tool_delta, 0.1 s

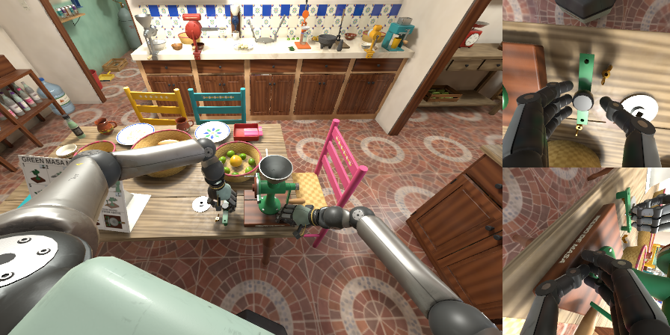R 127 737 399, -66 66 37, -58 -75 32, 0, tips 0 -3 141, 23 2 146, 0 9 148, -23 2 146. L -118 725 446, 6 100 0, -100 6 -2, 42, tips 0 30 145, 23 -28 146, 0 -29 147, -23 -29 147. Base. Camera 783, 0 73 68, 100 0 0

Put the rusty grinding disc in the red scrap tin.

R501493504499500501500t500494502i500499500m500496499r500500500 L500500494500500500508t500506500i500494500m500495500r500494500 B500500500
